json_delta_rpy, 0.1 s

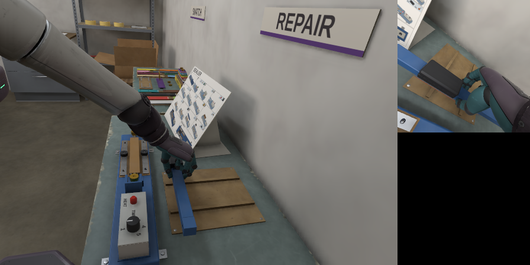R 603 -79 94, 0 0 -100, 100 0 0, 22, tips 16 27 124, 23 64 125, 7 64 126, -10 41 59, -21 40 53. Base. Camera 497 -621 511, 25 86 -45, 97 -24 8

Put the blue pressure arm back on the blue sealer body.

{"arm": {"grip": 0.08}}
